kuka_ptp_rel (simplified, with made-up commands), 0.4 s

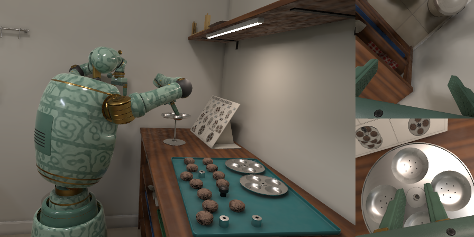R joints 125 18 -95 93 -144 124 63, 603 -102 182, 41 -29 -86, -57 -82 0, 30. L joints 144 57 -99 114 164 -128 104, 445 263 241, 0 0 -100, 0 100 0, 110. Torso joints 182. Base. Camera -511 -1144 450, 72 67 -19, 69 -72 6

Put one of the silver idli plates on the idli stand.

R: PTP_REL {A1 0.07, A2 0.00, A3 -1.77, A4 0.69, A5 1.63, A6 -2.45, A7 2.46}
R: GRIP(19.9)
L: PTP_REL {A1 -0.21, A2 0.04, A3 0.02, A4 0.04, A5 -0.20, A6 0.12, A7 -0.09}
SET_torso({t1 0.9})
